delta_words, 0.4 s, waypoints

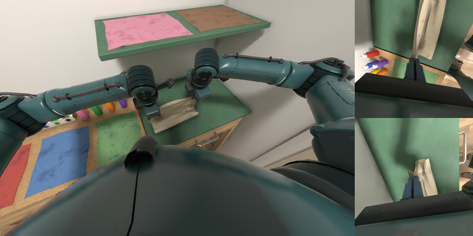R 72 365 386, -2 92 39, 36 38 -85, 2. L -104 371 308, -10 93 36, 36 37 -86, 2. Base. Head -13 54. Camera 1308, 0 81 59, 100 0 0

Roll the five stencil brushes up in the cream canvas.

R right 1 up 1 tipaway 0 open 1 L right 0 tipaway 0 open 1 B500500500
